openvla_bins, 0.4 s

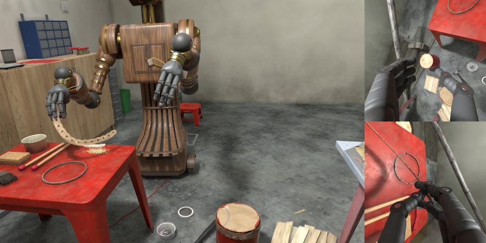R -497 -24 1026, 15 81 -57, -12 -56 -82, 0, tips 0 -6 144, 23 -11 140, 0 10 149, -23 -11 140. L -68 -72 893, -29 92 -25, -14 21 97, 40, tips 0 30 145, 23 -28 147, 0 -28 147, -23 -28 147. Camera 980, -5 -94 -34

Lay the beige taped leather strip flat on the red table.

128 128 128 128 128 128 0 128 128 128 128 128 128 128 128 128 128 128 128 132 127 128 140 125 119 82 128 128 128 128 128 128 128 128 128 128 128 128
